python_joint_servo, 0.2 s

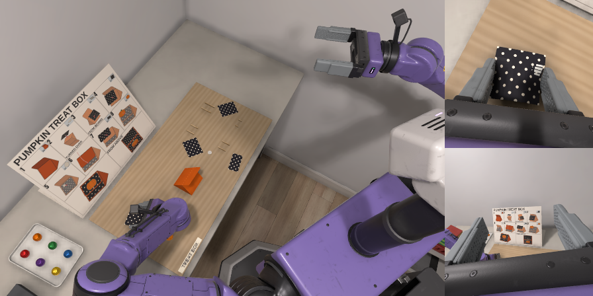R joints 135 86 90 134 98 39 9, 417 -151 572, 67 73 -7, 73 -68 -5, 94. L joints 113 54 27 123 12 80 110, 463 357 27, 48 43 -77, 67 -74 0, 65. Torso joints 813. Base. Camera 122 349 1074, 35 -31 -88, -54 -84 8
right.servo_j([2.356, 1.503, 1.576, 2.345, 1.710, 0.685, 0.161])
right.gripper.move(0.094)
left.servo_j([1.969, 0.951, 0.471, 2.150, 0.202, 1.403, 1.914])
left.gripper.move(0.065)
torso.move(0.813)
base.move(0.000, 0.000, 0.000)

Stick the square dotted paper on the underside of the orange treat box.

right.servo_j([2.356, 1.502, 1.576, 2.344, 1.709, 0.685, 0.163])
left.servo_j([1.977, 0.953, 0.471, 2.154, 0.209, 1.405, 1.908])
